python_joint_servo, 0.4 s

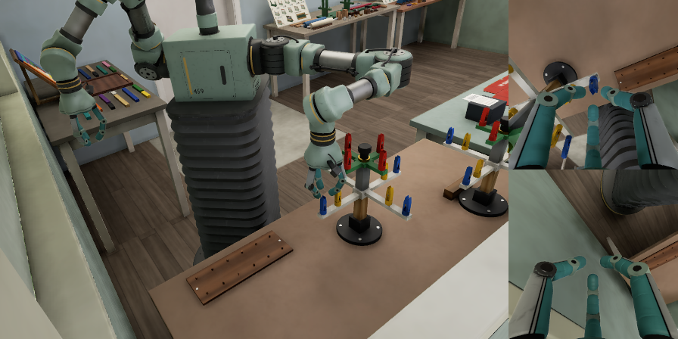R joints 151 -17 145 126 28 53 40, 369 -299 364, 0 0 -100, 37 93 0, 26, tips 0 -21 146, 18 10 146, -19 10 147. L joints 90 69 -91 115 -126 108 -29, 418 376 234, 0 1 -100, 78 -63 0, 27, tips 0 22 147, 19 -11 146, -19 -11 146. Torso joints 415. Base. Camera 1203 400 829, -81 -21 -55, -18 98 -10
right.servo_j([2.639, -0.289, 2.539, 2.192, 0.491, 0.930, 0.693])
right.gripper.move(0.026)
right.move_thumb(0.000, -0.021, 0.146)
right.move_index(0.018, 0.010, 0.146)
right.move_middle(-0.019, 0.010, 0.147)
left.servo_j([1.566, 1.213, -1.589, 1.999, -2.192, 1.888, -0.499])
left.gripper.move(0.027)
left.move_thumb(0.000, 0.022, 0.147)
left.move_index(0.019, -0.011, 0.146)
left.move_middle(-0.019, -0.011, 0.146)
torso.move(0.415)
base.move(0.000, 0.000, 0.000)

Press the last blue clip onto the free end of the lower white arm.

left.servo_j([1.476, 1.207, -1.597, 1.982, -2.211, 1.788, -0.457])
left.gripper.move(0.021)
left.move_thumb(0.000, 0.018, 0.146)
left.move_index(0.015, -0.009, 0.145)
left.move_middle(-0.015, -0.008, 0.145)
